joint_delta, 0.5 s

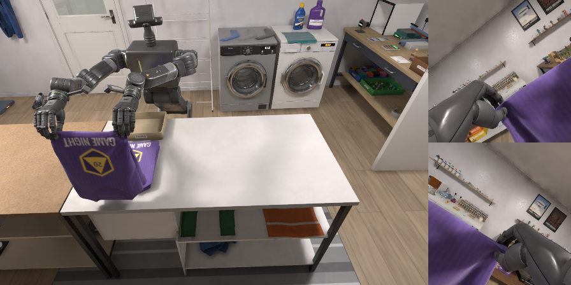R joints 94 9 -47 36 38 -40 17, 827 -142 390, 60 13 -79, 79 7 62, 4, tips 14 42 122, 22 61 126, 4 61 126, -13 53 122, -27 55 109. L joints 111 9 -102 45 48 -42 67, 806 86 391, 62 -2 -78, -78 -8 -62, 2, tips 20 -41 122, 22 -60 126, 4 -57 125, -13 -53 122, -28 -54 109. Torso joints 266. Base. Camera 1469 477 925, -76 -6 -65, -6 100 -3

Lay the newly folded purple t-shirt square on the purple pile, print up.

R459526497569473486538497t504518492i498485495m501491496r500500500l500500500 L487519497545472485533498t498481491i498515495m500506498r500500500l500500500 B500500500
